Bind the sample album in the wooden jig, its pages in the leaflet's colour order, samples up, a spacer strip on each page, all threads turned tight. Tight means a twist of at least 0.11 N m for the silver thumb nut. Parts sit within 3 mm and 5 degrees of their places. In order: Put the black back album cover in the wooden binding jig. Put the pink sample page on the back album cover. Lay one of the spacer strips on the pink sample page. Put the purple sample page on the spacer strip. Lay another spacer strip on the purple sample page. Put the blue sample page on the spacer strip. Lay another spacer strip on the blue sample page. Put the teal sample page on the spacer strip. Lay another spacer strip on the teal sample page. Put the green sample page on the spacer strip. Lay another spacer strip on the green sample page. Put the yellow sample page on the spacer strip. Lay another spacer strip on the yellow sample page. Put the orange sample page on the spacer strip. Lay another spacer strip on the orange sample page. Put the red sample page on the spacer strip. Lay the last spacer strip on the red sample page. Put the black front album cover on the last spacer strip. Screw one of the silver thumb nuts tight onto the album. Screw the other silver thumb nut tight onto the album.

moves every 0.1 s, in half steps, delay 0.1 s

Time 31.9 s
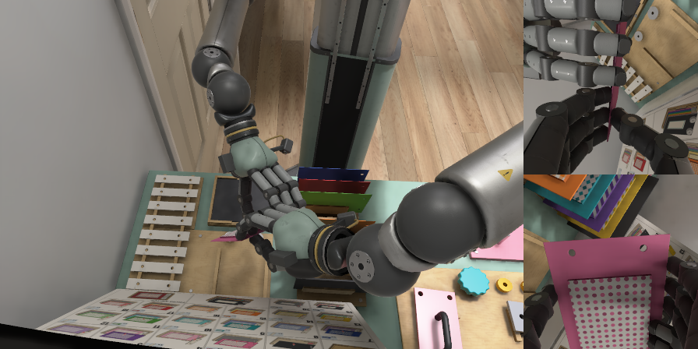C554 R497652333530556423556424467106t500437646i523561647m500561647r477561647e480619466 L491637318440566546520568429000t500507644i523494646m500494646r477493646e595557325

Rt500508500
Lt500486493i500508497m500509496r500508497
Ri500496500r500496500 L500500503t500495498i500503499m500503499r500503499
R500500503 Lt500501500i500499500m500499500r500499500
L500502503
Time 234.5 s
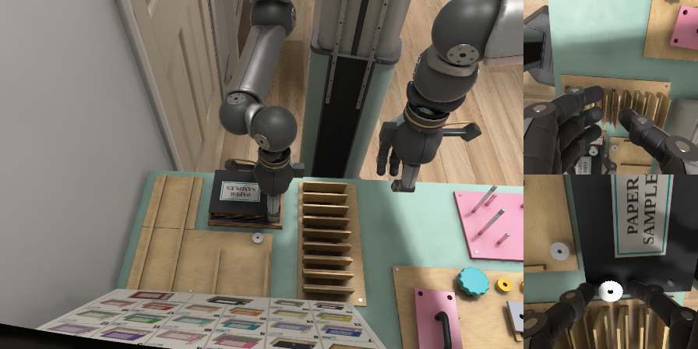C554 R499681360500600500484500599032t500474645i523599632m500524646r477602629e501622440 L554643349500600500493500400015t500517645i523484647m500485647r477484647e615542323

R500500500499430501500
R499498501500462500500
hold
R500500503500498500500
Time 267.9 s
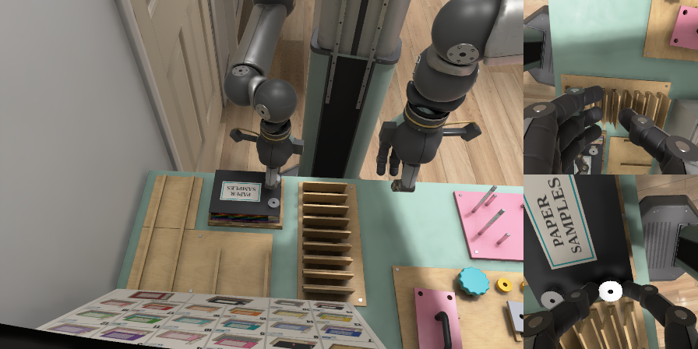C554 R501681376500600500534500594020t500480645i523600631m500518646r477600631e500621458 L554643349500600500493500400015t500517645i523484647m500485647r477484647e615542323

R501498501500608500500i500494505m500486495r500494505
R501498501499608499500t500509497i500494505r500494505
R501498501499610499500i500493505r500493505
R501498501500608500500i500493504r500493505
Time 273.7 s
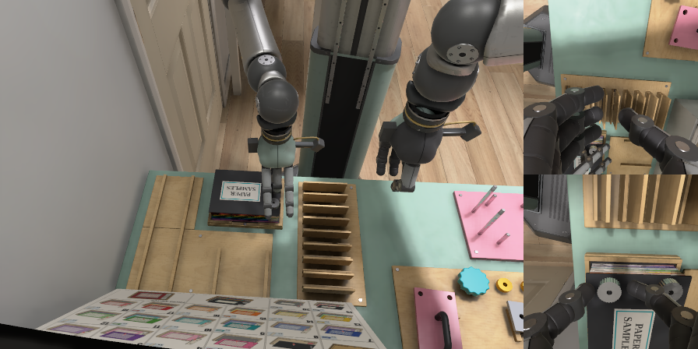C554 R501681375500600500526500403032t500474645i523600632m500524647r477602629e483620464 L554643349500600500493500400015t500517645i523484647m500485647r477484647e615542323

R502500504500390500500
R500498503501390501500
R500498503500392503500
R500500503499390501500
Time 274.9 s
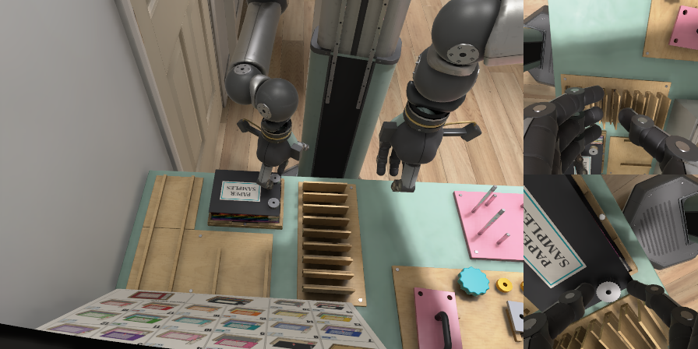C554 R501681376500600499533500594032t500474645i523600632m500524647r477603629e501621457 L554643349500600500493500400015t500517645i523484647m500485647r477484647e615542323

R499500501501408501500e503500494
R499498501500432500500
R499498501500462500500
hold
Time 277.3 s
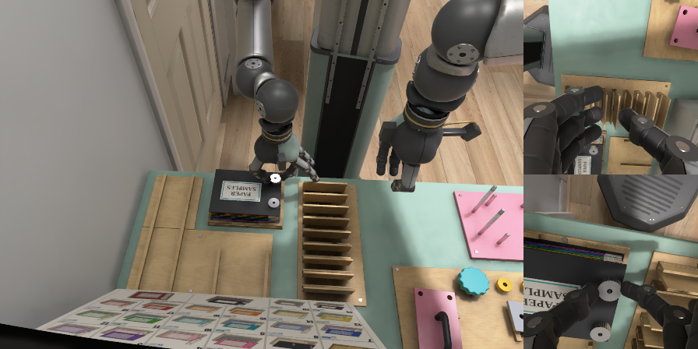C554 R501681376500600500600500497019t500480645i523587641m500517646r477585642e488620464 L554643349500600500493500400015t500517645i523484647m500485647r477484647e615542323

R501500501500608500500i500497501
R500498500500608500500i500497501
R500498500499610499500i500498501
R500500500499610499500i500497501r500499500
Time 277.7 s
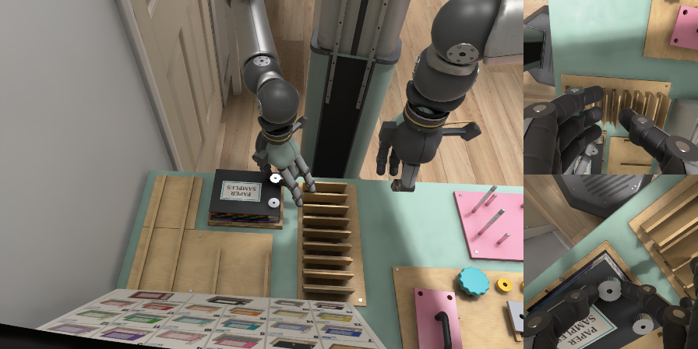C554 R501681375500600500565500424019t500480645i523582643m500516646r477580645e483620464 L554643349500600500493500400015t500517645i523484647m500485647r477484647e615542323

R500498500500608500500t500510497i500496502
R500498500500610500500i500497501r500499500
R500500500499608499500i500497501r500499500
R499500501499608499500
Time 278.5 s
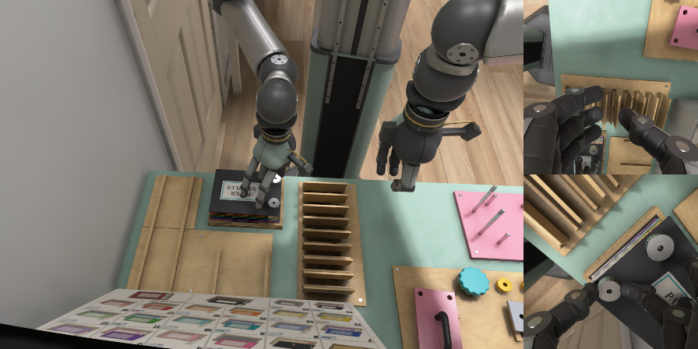C554 R501681375500600500418500443019t500479645i523578645m500516646r477578645e475620460 L554643349500600500493500400015t500517645i523484647m500485647r477484647e615542323

R500498500500608500500
R500498500500608500500
R499500501500608500500
R499500501501610499500
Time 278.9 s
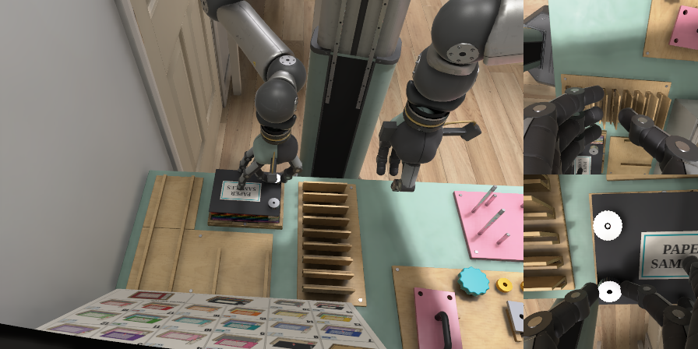C554 R501681376500600500403500522019t500480645i523577645m500516646r477578645e471621455 L554643349500600500493500400015t500517645i523484647m500485647r477484647e615542323

R499500501501608499500
R500500500500606500500
R501498501500590500500
R499498501500568500500e494500489
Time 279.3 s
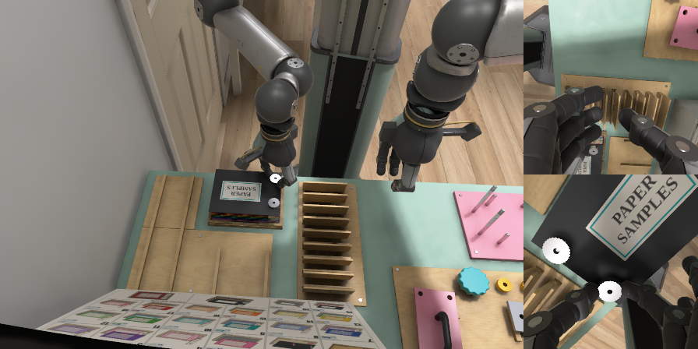C554 R501681376500600500449500586019t500480645i523577645m500517646r477578645e468621449 L554643349500600500493500400015t500517645i523484647m500485647r477484647e615542323

R499500501500538500500
hold
hold
R501498501t500507497m500489496
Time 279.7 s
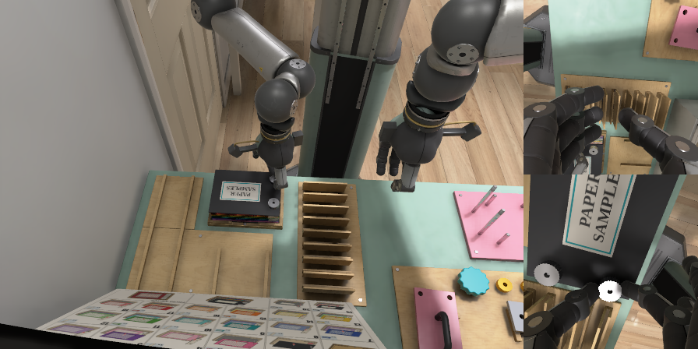C554 R501681376500600500471500596019t500480645i523577645m500517646r477578645e468621449 L554643349500600500493500400015t500517645i523484647m500485647r477484647e615542323

Rt500502499m500496499
Rt500499500m500501500
R499498501500492500500
R499498501500454500500t500499500
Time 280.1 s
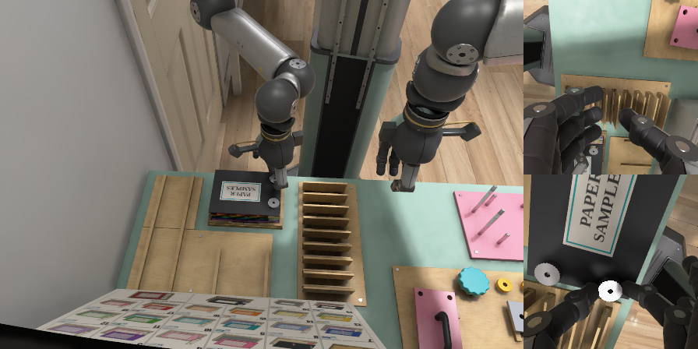C554 R501681376500600500470500595022t500479645i523577645m500519647r477578645e467621449 L554643349500600500493500400015t500517645i523484647m500485647r477484647e615542323

R500500503500412500500t500499500m500500499
R500500503500394500500t500497500m500502500
R499498501499392501500t500495500i500508496m500506500r500508496
R499498501499390501500t500495500i500514492r500514492
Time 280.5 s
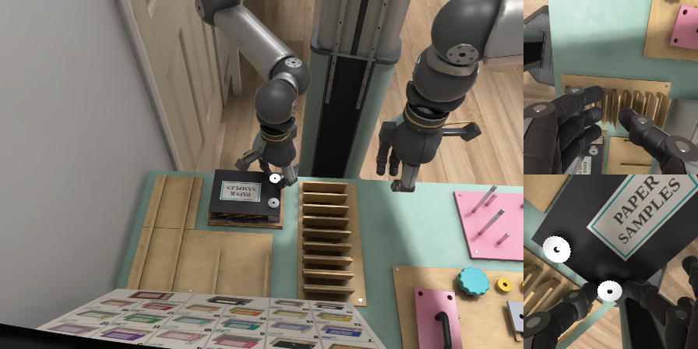C554 R500681376500600500418500558025t500477645i523578645m500520646r477578645e471621455 L554643349500600500493500400015t500517645i523484647m500485647r477484647e615542323

R501498501499390501500t500497500i500514492m500504500r500514492
R501500501500390500500t500499500i500513492m500501500r500513492
R501498501500390500500t500501500i500510493r500510493
R501498501500390500500t500501500i500508494r500509494
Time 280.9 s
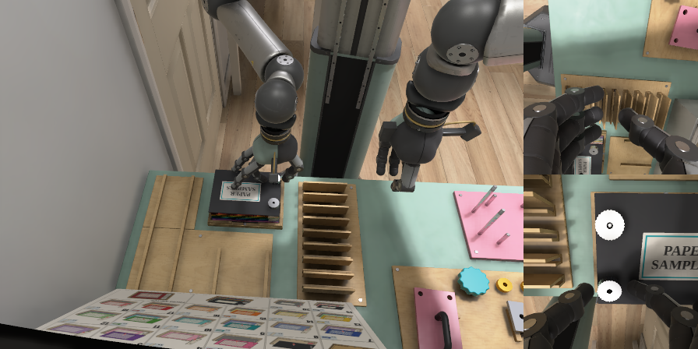C554 R500681376500600500403500477033t500473645i523593636m500524647r477594636e474620459 L554643349500600500493500400015t500517645i523484647m500485647r477484647e615542323

R501500501500392500500i500507495r500507494
R501500501499390499500i500505496
R501498501497390500500i500503497
R501498501499392501500
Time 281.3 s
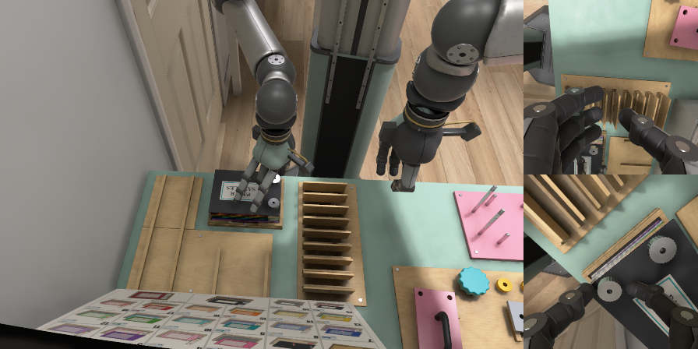C554 R501681375500600500452500412032t500474645i523602630m500524647r477601630e479620463 L554643349500600500493500400015t500517645i523484647m500485647r477484647e615542323

R500500503501390501500i500503497
R502500504500390500500i500504496
R503498503500388500500i500504496
R500498503499392501500i500504496
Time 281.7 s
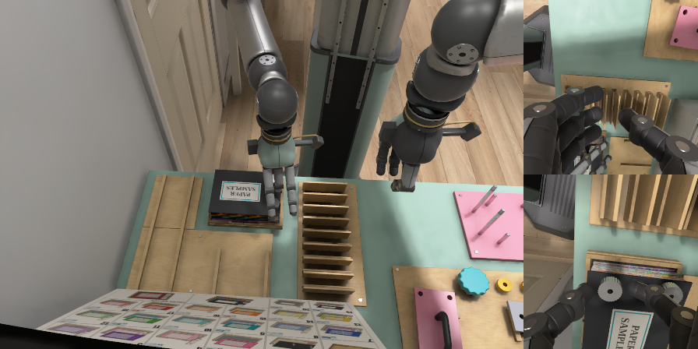C554 R501681376500600500535500406032t500474645i523599632m500524647r477602629e483620464 L554643349500600500493500400015t500517645i523484647m500485647r477484647e615542323

R500500503499392501500i500504496
R500500503500390500500i500504496
R500498503500390500500
R500498503500390500500
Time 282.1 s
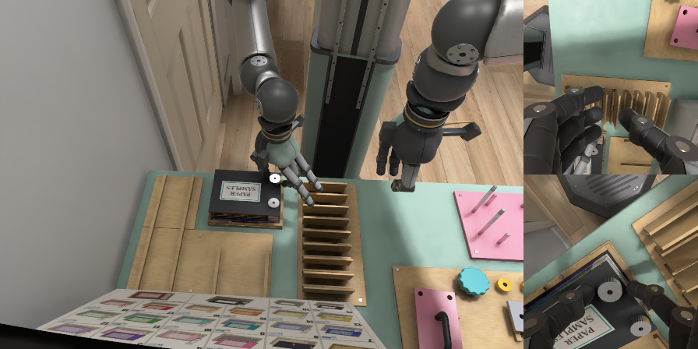C554 R501681376500600500593500463032t500474645i523599633m500524647r477602629e488620464 L554643349500600500493500400015t500517645i523484647m500485647r477484647e615542323

R500500503500390503500
R499500501500392503500i500504496
R499498501500390500500
R499498501500390500500
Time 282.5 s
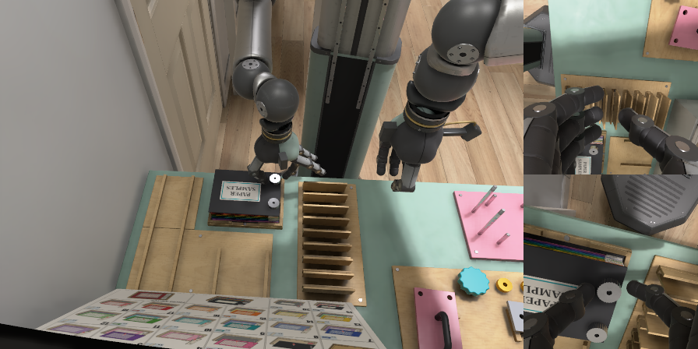C554 R501681376500600500589500545032t500474645i523598633m500524647r477602629e494620462 L554643349500600500493500400015t500517645i523484647m500485647r477484647e615542323

R500500503500390500500
R499500501501392501500i500504496
R499500501500392503500
R499498501499390501500e518500484
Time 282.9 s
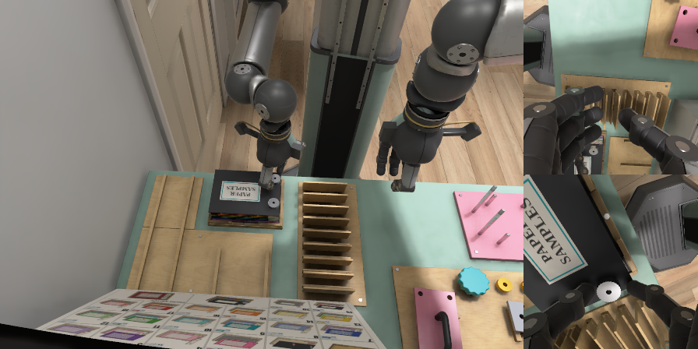C554 R501681376500600500526500597032t500474645i523598633m500524647r477602629e499621458 L554643349500600500493500400015t500517645i523484647m500485647r477484647e615542323

R499498501500392500500e518500487
R499500501500410500500i500504496e510500493
R499500501500430500500
R499500501500460500500
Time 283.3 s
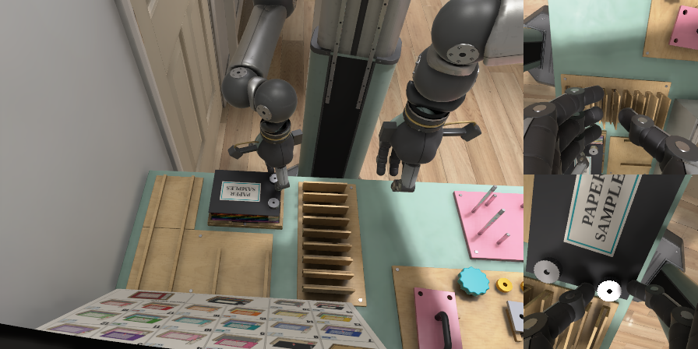C554 R501681376500600500454500589032t500474645i523598633m500524647r477602629e502621456 L554643349500600500493500400015t500517645i523484647m500485647r477484647e615542323

R501498501500486500500
Ri500504496
hold
Rt500502500i500505496m500498500
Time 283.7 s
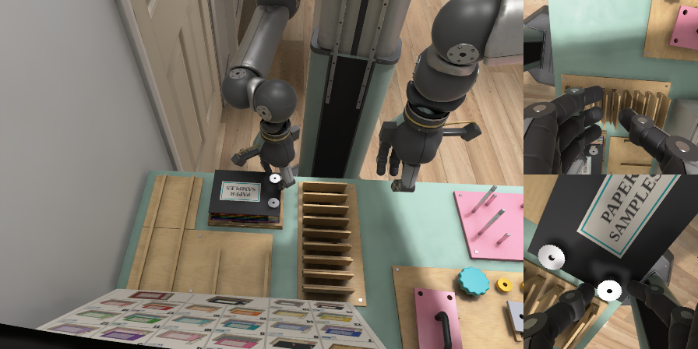C554 R501681376500600500444500583032t500474645i523598634m500524647r477602629e503621455 L554643349500600500493500400015t500517645i523484647m500485647r477484647e615542323

R499498501500506500500t500505500m500495500
R499498501500512500500
R500498500500512500500t500505500i500503497m500495500
R501498501500510500500t500501500m500495500
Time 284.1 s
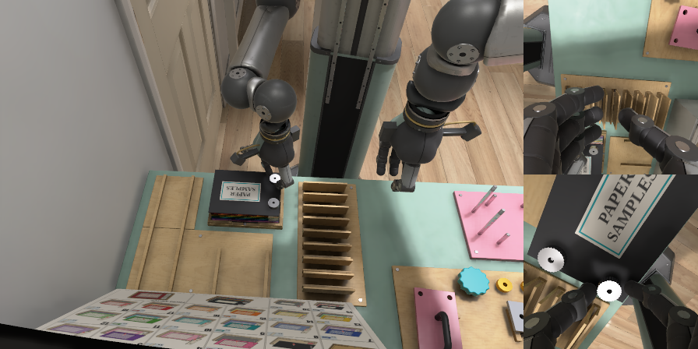C554 R500681376500600500449500586025t500478645i523601631m500520647r477602629e503621455 L554643349500600500493500400015t500517645i523484647m500485647r477484647e615542323

R500500503500508500500t500502499m500497499
R500500503500510500500t500505498i500500499m500492497r500499502
R500498503500514500500t500509497i500498502m500488495r500496504
R499498501500524500500t500510497i500495504m500487495r500494505
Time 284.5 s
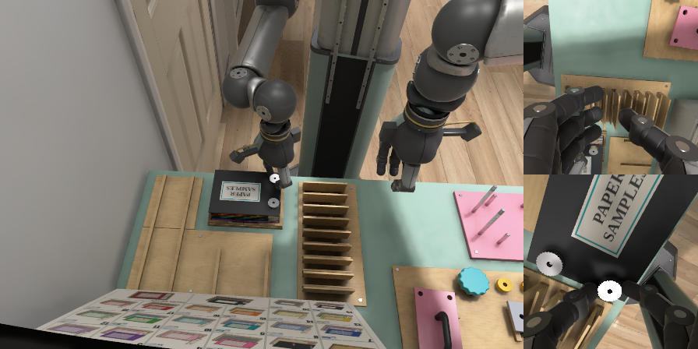C554 R501681376500600500456500590021t500479645i523598633m500518646r477602629e503621456 L554643349500600500493500400015t500517645i523484647m500485647r477484647e615542323

R499500501500556500500t500510497i500494504m500487495r500494505
R500498503499590499500i500494504r500494505
R500498503499606499500i500494504r500494505
R501498501500610500500i500493504r500493505
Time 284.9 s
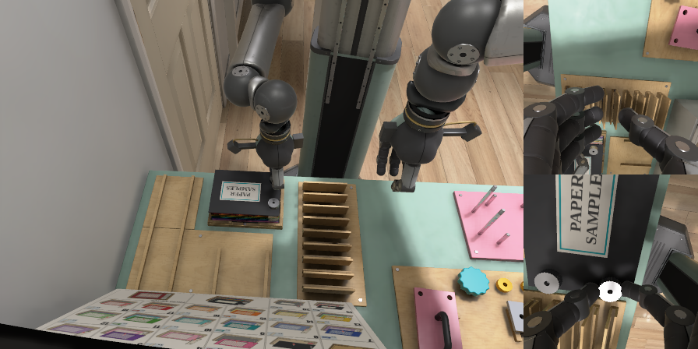C554 R501681376501600500505500600020t500480645i523591638m500517646r477596635e498621459 L554643349500600500493500400015t500517645i523484647m500485647r477484647e615542323

R501498501500610500500i500493504r500493505
R501498501500610500500i500494504
R501498501500610500500i500494503r500495503
R501498501499608499500r500497501
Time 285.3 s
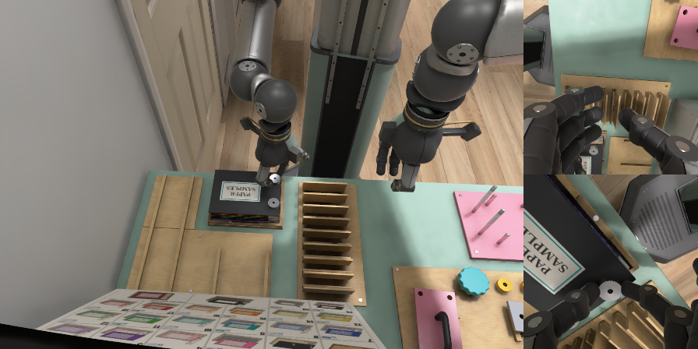C554 R501681376500600500578500563020t500480645i523585642m500517646r477589640e492620462 L554643349500600500493500400015t500517645i523484647m500485647r477484647e615542323

R501498501499606499500i500498501
R500498500500608500500i500497501r500497501
R500498500500608500500i500497501r500495503
R500500500499610499500i500498501r500493503
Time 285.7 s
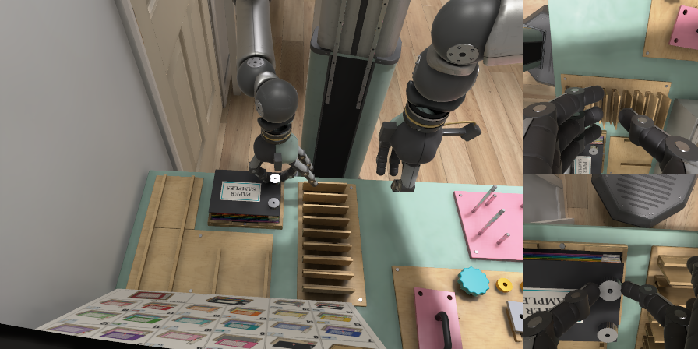C554 R501681376500600500599500485020t500480645i523580644m500517646r477585642e486620464 L554643349500600500493500400015t500517645i523484647m500485647r477484647e615542323

R500500500499608499500i500498501
R500498500500608500500
R500498500500608500500
R500498500499610499500
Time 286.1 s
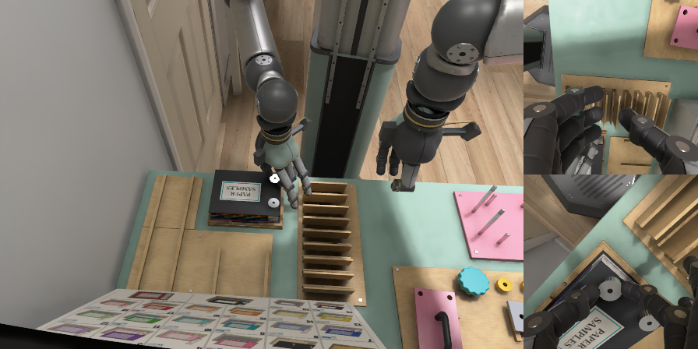C554 R501681375500600500555500416020t500480645i523578645m500517646r477578645e481620464 L554643349500600500493500400015t500517645i523484647m500485647r477484647e615542323

R500498500499608499500
R500498500500608500500
R500500500501608499500
R497500500500608497500
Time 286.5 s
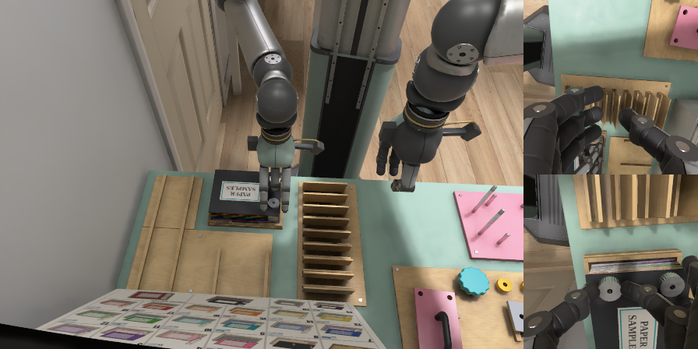C554 R501681375500600500475500403020t500480645i523578645m500517646r477579644e478620462 L554643349500600500493500400015t500517645i523484647m500485647r477484647e615542323

R499498501500608500500
R499498501500608500500
R499500501500608500500
R499500501500608500500
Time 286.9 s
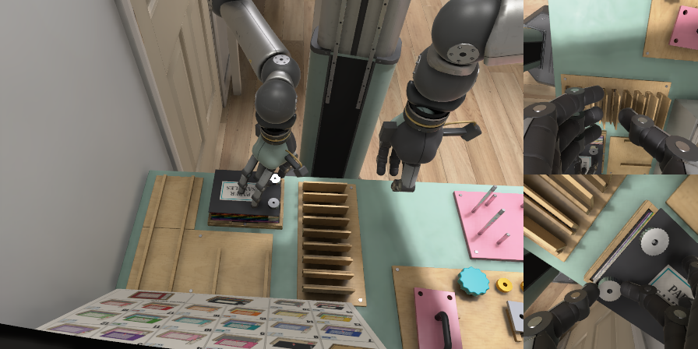C554 R501681375500600500412500453020t500480645i523577645m500517646r477579644e474621458 L554643349500600500493500400015t500517645i523484647m500485647r477484647e615542323

R499498501500610500500
R499498501500610500500e479502467
R499500501500610500500
R500500503501606499500
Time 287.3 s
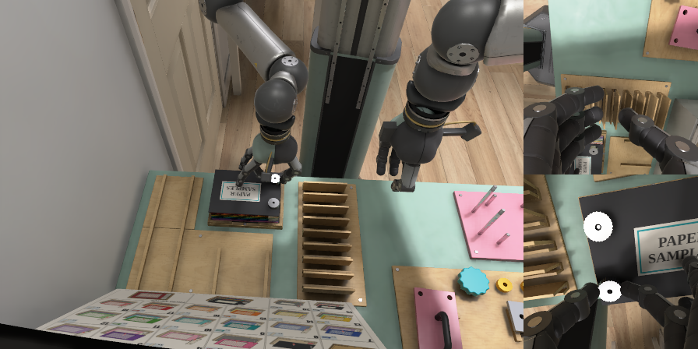C554 R500681375500600500406500535020t500480645i523577645m500517646r477579644e470621452 L554643349500600500493500400015t500517645i523484647m500485647r477484647e615542323

R500498503501590499500
R499498501500568500500
R500500503500538500500
hold
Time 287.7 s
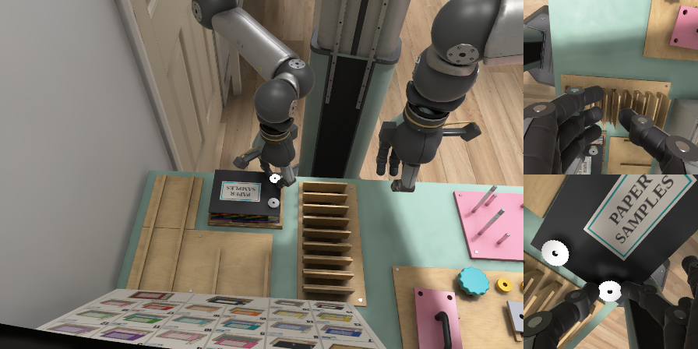C554 R500681376500600500443500582020t500480645i523577645m500517646r477579644e468621449 L554643349500600500493500400015t500517645i523484647m500485647r477484647e615542323

hold
hold
R500498500t500505498m500494498
Rt500501500m500499500
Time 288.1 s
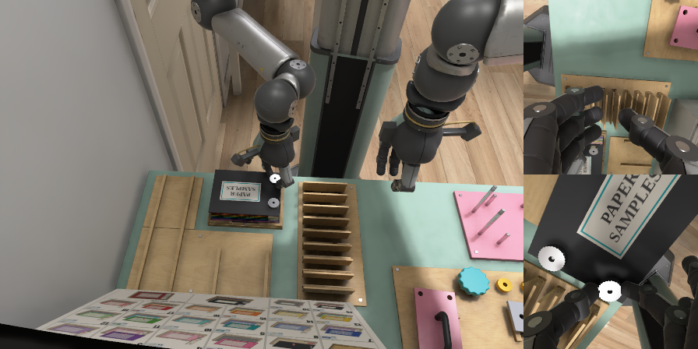C554 R500681376500600500445500583020t500480645i523577645m500517646r477579644e468621449 L554643349500600500493500400015t500517645i523484647m500485647r477484647e615542323

Rt500499500m500501500
R500498503500492500500
R500498503500452500500t500498500
R499500501499410501500i500502499m500501500r500502499
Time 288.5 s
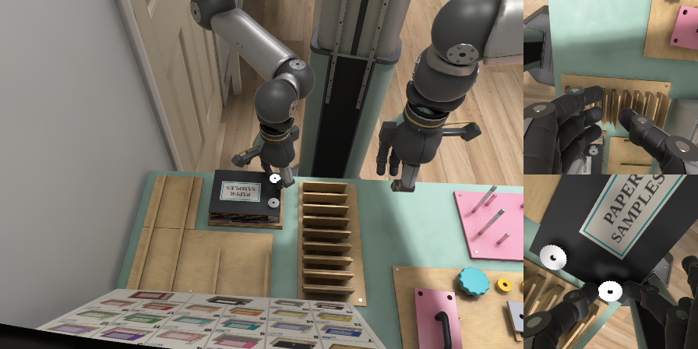C554 R500681375500600500432500573023t500478645i523577645m500519646r477579644e468621450 L554643349500600500493500400015t500517645i523484647m500485647r477484647e615542323

R501500501499390501500t500496500m500504500
R501498501499384501500
R501498501500386500500t500498500i500502499r500502499
R501498501500386500500i500512493m500502500r500511494
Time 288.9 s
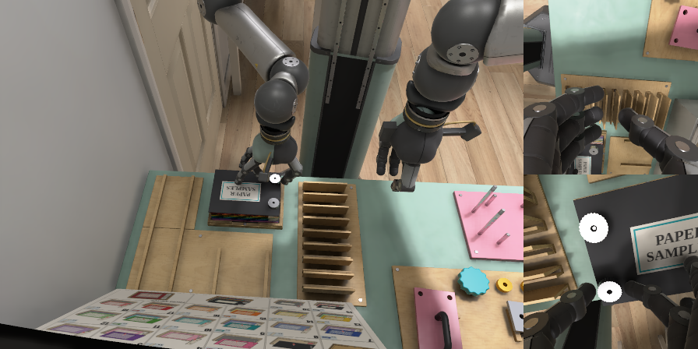C554 R500681375500600500400500498030t500475645i523579645m500522646r477580643e472621456 L554643349500600500493500400015t500517645i523484647m500485647r477484647e615542323

R501498501499386501500i500516491r500513493
R501498501499386501500i500516490r500517490
R501500501500386500500i500513491r500513491
R500500503500388500500i500509493m500501500r500509493
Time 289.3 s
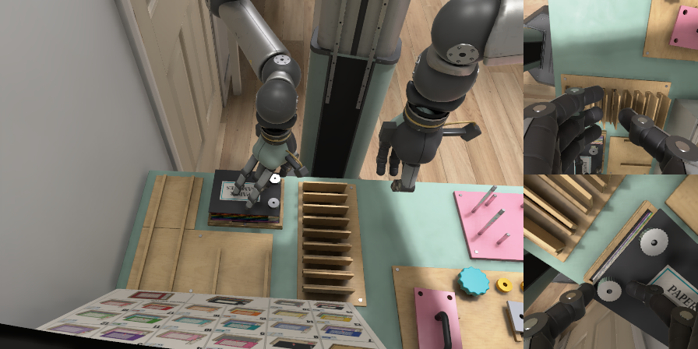C554 R501681375500600500438500422031t500475645i523596635m500523646r477598633e476620460 L554643349500600500493500400015t500517645i523484647m500485647r477484647e615542323

R501498501500388500500i500506495r500504496
R501498501500388500500i500503497r500504496
R501498501500386500500
R500500503499384501500i500502498r500504496
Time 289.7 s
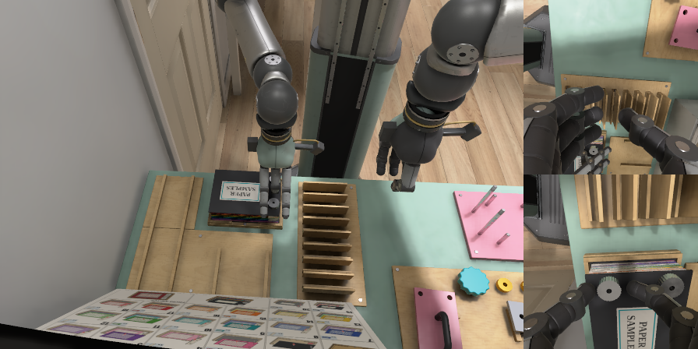C554 R501681375500600500520500402032t500475645i523600632m500524646r477599633e480620463 L554643349500600500493500400015t500517645i523484647m500485647r477484647e615542323

R502500504499386501500
R502498504500388500500i500503498
R500498503500388500500t500499500i500504496
R500500503500388500500i500502498r500504496
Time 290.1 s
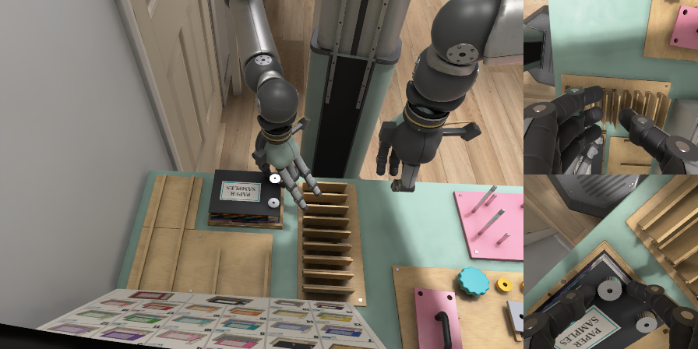C554 R501681376500600500588500452032t500475645i523601630m500524646r477598633e485620464 L554643349500600500493500400015t500517645i523484647m500485647r477484647e615542323

R499500504500386500500
R500500503501388501500
R500500503500388503500
R499498501499386501500r500504496
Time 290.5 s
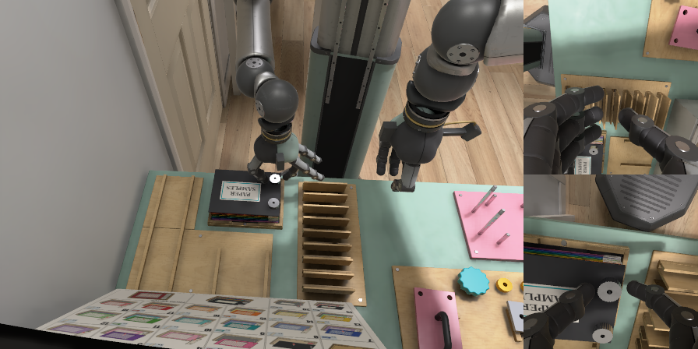C554 R501681376499600500593500536032t500474645i523603629m500524646r477598633e490620463 L554643349500600500493500400015t500517645i523484647m500485647r477484647e615542323

R499498501500388500500
R499500501500386500500
R499500501500386500500
R499498501501386501500r500504496
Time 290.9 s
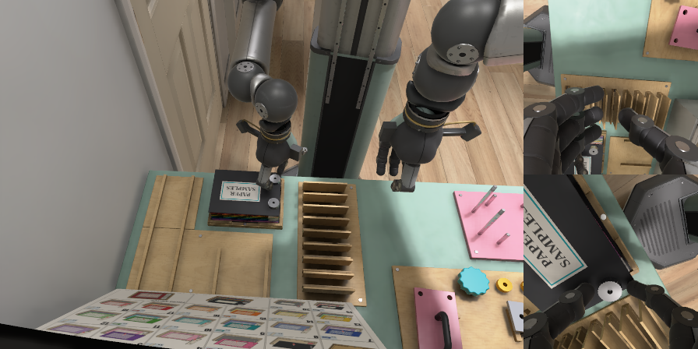C554 R501681376500600500533500594032t500474645i523602629m500524646r477598633e496621460 L554643349500600500493500400015t500517645i523484647m500485647r477484647e615542323

R499498501501386501500
R500500500500392500500
R499500501500408500500
R499498501499430501500r500504496e503500494
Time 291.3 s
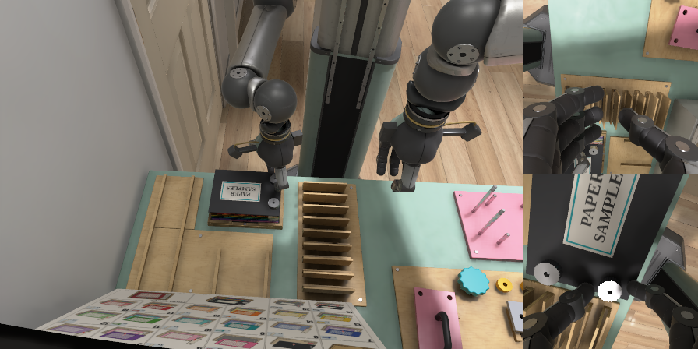C554 R500681376500600500454500589032t500474645i523602629m500524646r477598633e503621455 L554643349500600500493500400015t500517645i523484647m500485647r477484647e615542323

R501498501500460500500
R500500503500486500500
hold
hold
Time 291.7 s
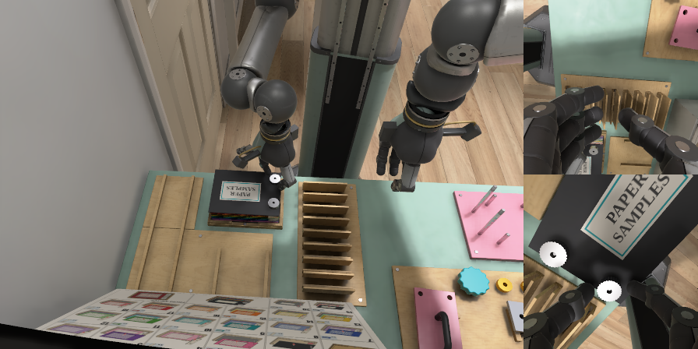C554 R500681376500600500439500579032t500474645i523602629m500524646r477597634e502621455 L554643349500600500493500400015t500517645i523484647m500485647r477484647e615542323

Rr500504496
R500498503500502500500t500502500m500499500r500505495
R501498501500506500500t500505500m500496500
R501498501500510500500
R500498500500512500500t500505500m500496500
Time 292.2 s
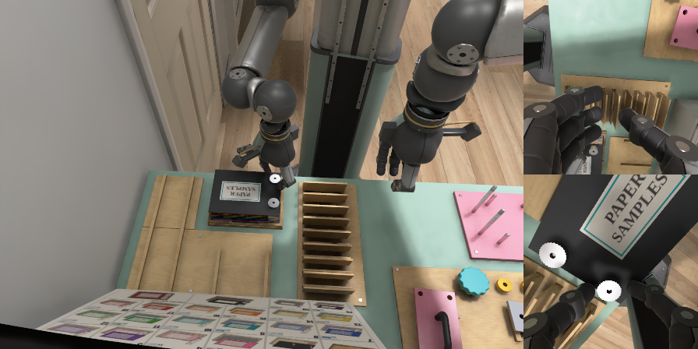C554 R501681376500600500441500581028t500476645i523602629m500522646r477598634e502621455 L554643349500600500493500400015t500517645i523484647m500485647r477484647e615542323

R499498501500510500500t500505500m500496500
R499498501500510500500t500505500m500496500
R500498503500510500500t500500499m500496500
R500500503500512500500t500504499m500495499
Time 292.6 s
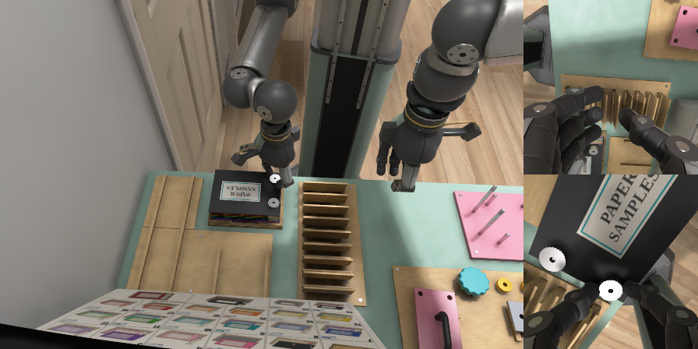C554 R501681375500600500448500586022t500480645i523602629m500519647r477598633e502621456 L554643349500600500493500400015t500517645i523484647m500485647r477484647e615542323

R500500503500524500500t500510496i500495504m500486494r500502498
R500498503499560499500t500517494i500494505m500478490r500499501
R500498503499596499500t500517493i500494505m500476489r500496503
R501498501500612500500t500517493i500494505r500495504
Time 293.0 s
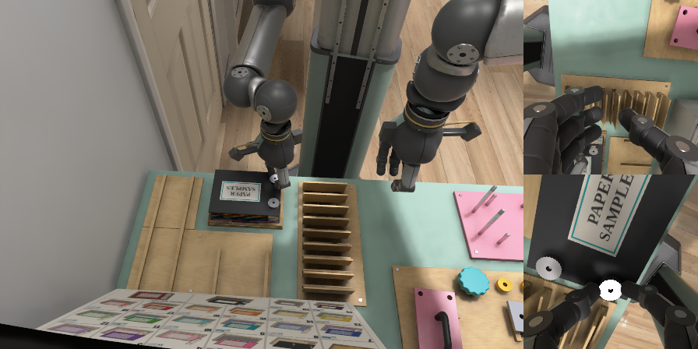C554 R501681376500600500479500598019t500481645i523598633m500517646r477596635e499621458 L554643349500600500493500400015t500517645i523484647m500485647r477484647e615542323

R501498501500616500500t500517493i500494505r500495504
R501498501500616500500i500493505r500495504
R501498501499616499500i500493504
R501498501499614499500i500494504
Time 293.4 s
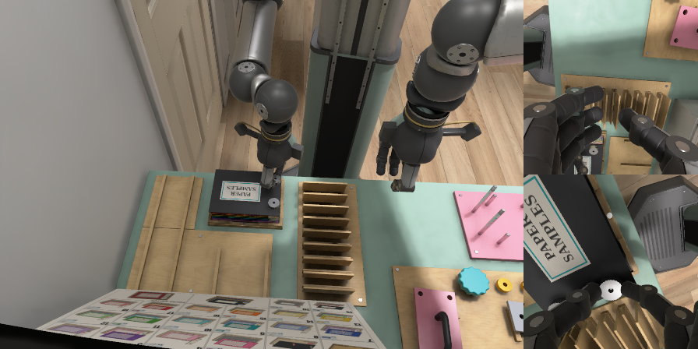C554 R501681376500600500562500578018t500482644i523591638m500517646r477591639e492620462 L554643349500600500493500400015t500517645i523484647m500485647r477484647e615542323

R501498501500614500500i500493504
R501498501500614500500i500493504
R503498500499614499500
R501498499499616499500
